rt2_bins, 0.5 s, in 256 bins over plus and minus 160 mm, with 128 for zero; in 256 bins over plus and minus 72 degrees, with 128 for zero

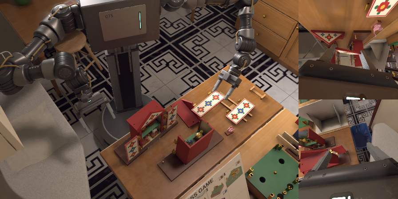R 542 -205 341, 67 24 -71, 34 -94 0, 110. L 419 432 146, 42 -63 -66, 91 34 25, 74. Base. Camera 1151 -151 1314, -56 15 -82, 27 96 -1

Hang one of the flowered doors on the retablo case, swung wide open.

0 128 128 128 128 128 128 0 169 50 158 169 110 105 104 128 128 128
